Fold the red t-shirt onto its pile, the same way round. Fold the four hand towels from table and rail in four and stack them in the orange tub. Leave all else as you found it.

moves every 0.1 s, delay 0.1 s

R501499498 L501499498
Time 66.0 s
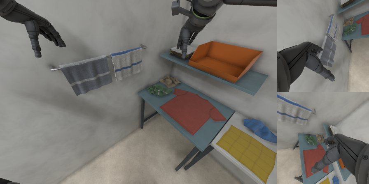C540 R544533351500600500515500599081t513490603i518589604m503590605r489590602l476588586e586498267 L431527335500600500486500401081t513510603i518411604m503411605r489410602l476412586e391507250 E509541

E491499
E468498
E436496
E403494
R501500499 E378493
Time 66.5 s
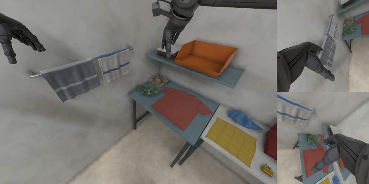C540 R523533356500600500498500600081t513490603i518589604m503590605r489590602l476588586e579498280 L414527322501600500502500400081t513510603i518411604m503411605r489410602l476412586e389507232 E499540

E365492
E366492
E380492
E407494
E443496
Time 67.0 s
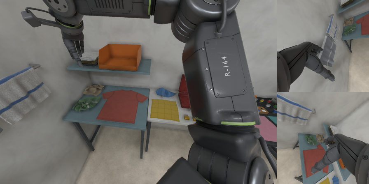C537 R432535337500600500432500573081t513490603i518589604m503590605r489590602l476588586e524499318 L374528238501600500569500427081t513510603i518411604m503411605r489410602l476412586e416508155 E457538

hold
hold
hold
hold
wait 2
R508508499500499500500r500499500 L505509501t500499500r500501500e503499498
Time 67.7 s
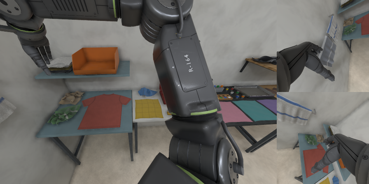C537 R422535330500600500425500566081t513490603i518589604m503590605r489590602l476588586e516499319 L374528226501600500575500434081t513510603i518411604m503411605r489410602l476412586e424508147 E451537

R514519497t500502501i500498501m500498500r500498500l500499501 L509520502500501500500t500498501i500502501m500502500r500502500l500501501e506500495
R523534495500498500500t500508502i500496501 L514536502500502500500t500492502i500504501r500502500e505506490
R530546494500497500500t500502501i500498501r500498500 L519549503t500498501i500502501m500503500r500502500l500502501
R534554493500496500500t500507502i500497501m500498500r500498500l500498501e529517523 L521557504500503500500i500502500r500502500l500502501
R536557492500495500500t500516503i500493502m500495501r500497500l500497501e529525529 L523561504500503500500t500500499i500502500m500503500r500503500l500501500
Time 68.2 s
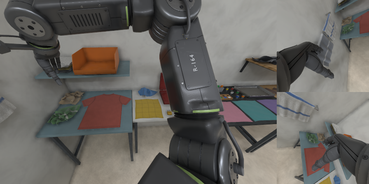C537 R430548328500600500423500564080t513494605i518586605m503588605r490587602l476586587e524501324 L378543227500600500574500433080t513506604i518414605m503413605r490413602l476414587e425511143 E451537

R536559492499495500500t500501500i500498500m500499500l500498501e527528528 L523562505500503500500t500496501i500502501m500501500l500502501
R536559492499495500500t500509501i500494501m500497500r500497500l500498501e526528525 L523562505500503500500t500487502i500506501m500503500r500503500l500502501
R536558492499496500500t500492498i500504499m500499500e524533526 L523562505500503500500t500497500i500501500m500501500l500500501
R537558491500496500500t500497498i500503498m500496499r500497500l500501500e523535524 L524562504500504500500t500489501i500506501m500504500r500504500l500502501
R537558491500496500500t500495498m500497500l500501500e522540524 L524562504t500505499i500499499m500502500r500502500l500498499
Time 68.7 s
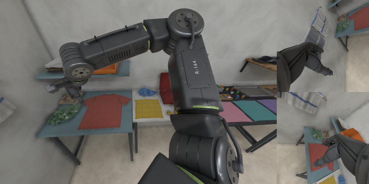C537 R444572325500600500419500559071t513499606i518582606m503583605r490583602l476584588e534513335 L386568229500600500571500430069t513498605i518419606m503416605r490417602l476416588e422518139 E451537

R536559491500495500500t500500499i500500499m500496500r500497500l500499500e522544523 L523562504500503500500t500496500i500503500m500503500r500503500l500502501
R536558491500495500500t500502500i500499500m500498500l501497502e522550523 L521558504500503500500t501482499i500509500m500506500r500502500l500501501
R534555492500496500500t500513501i500493501m500495500r500498500l500496502e522548519 L515542503t500502499i500499500m500501500
R525540494t500501500i500498500m500499500e516533512 L509523502t500488499i500507500m500506500
R515522496t500506500i500497500m500498500 Lt499513499i500496499m500499500
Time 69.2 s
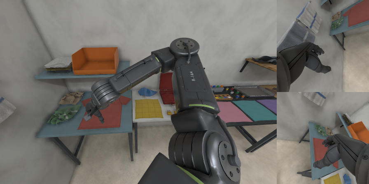C537 R457594322499600500416499554060t513505605i518578606m503578605r490580602l476581589e543531343 L393588230500600500569500428057t513492605i518423606m504421605r490420602l477419589e416524140 E451537

R507508497t500494499i500501499m500501500 L502502499
Rm500501500 Lm500498500
hold
Ri500501500 Li500499500
hold
hold
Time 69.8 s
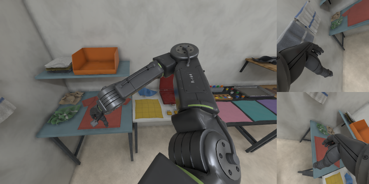C537 R458597322500600500416500554066t513500604i518579605m503579605r490580602l476580590e543533343 L393589230500600500569500427067t512501605i518421605m504421605r490420602l477419589e416524140 E451537

hold
R502499500 L502498499
hold
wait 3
L501500499500501500500
L501502500500502500500e497507499
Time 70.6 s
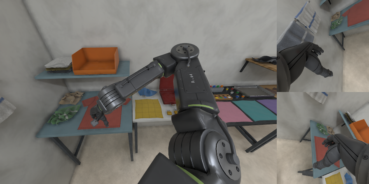C537 R458597322500600500416500554067t512500604i518579605m503579605r490580602l476580590e544533343 L394588230500600500569500427068t512501605i518421605m504421605r490420602l477419589e416524140 E451537

L501506502500504500500e492516498
L501511504501506500500e488527497
L502517507502508501500e484539497
L502523509502510501500e482552496
L503528511503511502500e482567498
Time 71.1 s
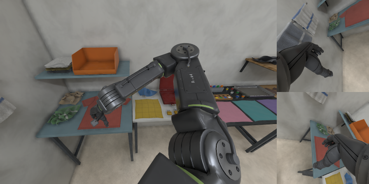C537 R458596322500600500416500554067t512500604i518579605m503579605r490580602l476580590e544533343 L394591232500600500564500423068t512501605i518421605m504421605r490420602l477419589e413531139 E451537

Re499501500 L504533512504511503500e486578498
L505536512505510504500e494588500
Re500500500 L507539512505509504500e503596502
L508541511504506504500e514602505
L509543509504503503500e527603509
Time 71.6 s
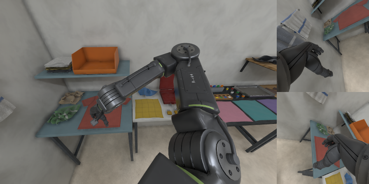C537 R458595322500600500416500554067t512500604i518579605m503579605r490580602l476580590e544532343 L395605237497600507551507414068t512501605i518421605m504421605r490420602l477419589e409568139 E451537

L511545507503500503500e540601513
L513545503502498502500e551595517
L515545500500495501500e560586520
L517544497498494499500e566576523
L519541494496492498500e568563525
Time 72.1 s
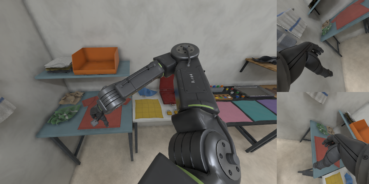C537 R458596322500600500416500554067t512500604i518579605m503579605r490580602l476580590e544533343 L399622240494599510551512415068t512501605i518421605m504421605r490420602l477419589e424600143 E451537

L520538492495492497500e567551526
L520534491495492496500e562539525
L519529492495493496500e554530523
L516522492495495496500e543521519
L512516494496496497500e531513515
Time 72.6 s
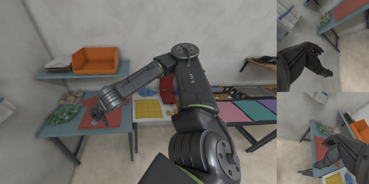C537 R458596322500600500416500554067t512500604i518579605m503579605r490580602l476580590e543533343 L406637237497600504560505420068t512501605i518421605m504421605r490420602l477419589e449621152 E451537

L508509495e519507510
Le510504506
hold
L501500499
hold
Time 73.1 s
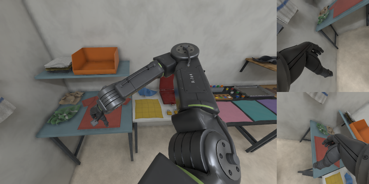C537 R458596322500600500416500554067t512500604i518579605m503579605r490580602l476580590e543532343 L409641235500600500563500422068t512501605i518421605m504421605r490420602l477419589e458624156 E451537

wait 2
R500500497500499500500
R498502495500497500500
R496504491501494499500e492506503
R494505487501491499500e489511504
R492508482501489499500e486516506
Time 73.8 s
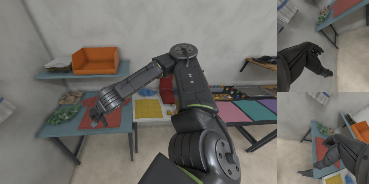C537 R457597320500600501414500551067t512500604i518579605m503579605r490580602l476580590e542533343 L409641235500600500563501422068t512501605i518421605m504421605r490420602l477419589e458624156 E451537

R489509477501486499500e483520507
R487511472501484500500e479526507
R486512468501482501500e478532507
R485512464501480502500e477536506
R484511461500479503500e477543505
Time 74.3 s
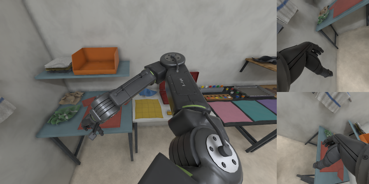C537 R452602309501600503404500529067t513500604i518579605m503579605r490580602l476580590e533544347 L409642235500600500563500422068t512501605i518421605m504421605r490420602l477419589e458624156 E451537

R484510458499479505500e477549503
R484509457497480506500e478557499
R484506458496481508500e484563497
R485504461495484510500e487569491
R487502466494487511500e494573486
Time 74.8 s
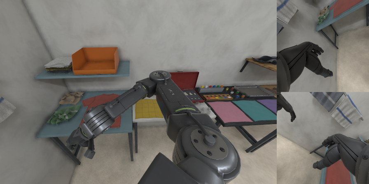C537 R445605293492600499400492502067t513500604i518579605m503579605r490580602l476580590e525566346 L409642235500600500563500422068t512501605i518421605m504421605r490420602l477419589e458624156 E451537

R489501473494490512500e500575480
R491501482494494512500e507576474
R493502493494499512500e514576468
R497506504494503510500e522573462
R502510514495507508500e528569456
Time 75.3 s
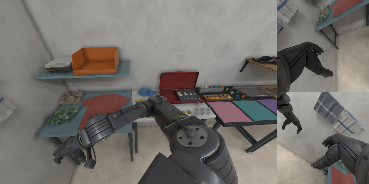C537 R440605285479597490403478494067t513500604i518579605m503579605r490580602l476580590e526590339 L409641235500600500563500422068t512501605i518421605m504421605r490420602l477419589e458624156 E451537

R508517523496511505500e534563451
R515524531497514502500e539556447
R523531537498516499500e543548445
R531537540500518496500e545539444
R538541541501518493500e546531444
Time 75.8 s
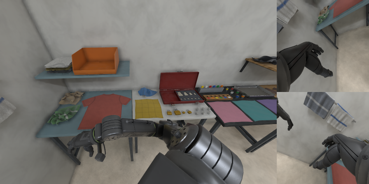C537 R446615297472595489404474513067t513500604i518579605m503579605r490580602l476580590e542617316 L409642235500600500563500422068t512501605i518421605m504421605r490420602l477419589e458624156 E451537

R545543539502518490500e545522446
R550544536502517488500e543515448
R553543532503516487500e540509452
R553539527503514486500e536504457
R551534522503512486500e531501462
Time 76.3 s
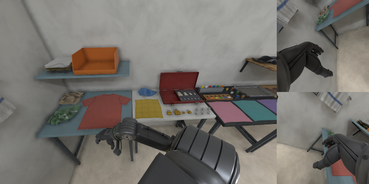C537 R465632312485599496407487534067t513500604i518579605m503579605r490580602l476580590e560623296 L409642235500600500563501422068t512501605i518421605m504421605r490420602l477419589e457624156 E451537

R546529517503509487500e526498468
R540523512502507489500e521497475
R531517508502506492500e516497482
R521510505501504494500e510498488
R511505503
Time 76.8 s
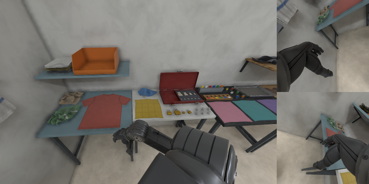C537 R480641318498600500410499544067t513500604i518579605m503579605r490580602l476580590e568623286 L409641235500600500563501422068t512501605i518421605m504421605r490420602l477419589e457624156 E451537

hold
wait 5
R500500499
hold
hold
R500499499 B501500498
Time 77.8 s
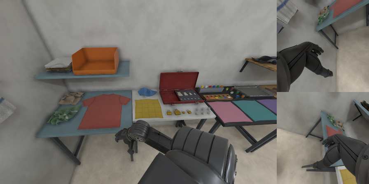C537 R481642318500600500410500544067t513500604i518579605m503579605r490580602l476580590e569623286 L409642235500600500563501422068t512501605i518421605m504421605r490420602l477419589e458624156 E451537

B504501491
B508503480
B512504468
B516504457
B520505448
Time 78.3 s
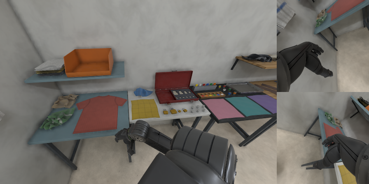C537 R481642318500600500410500544067t513500604i518579605m503579605r490580602l476580590e568623287 L408642236499600500563501422068t512501605i518421605m504421605r490420602l477419589e459624155 E451537

B523506440
B526507434
B528507428
B529507425
B530507423
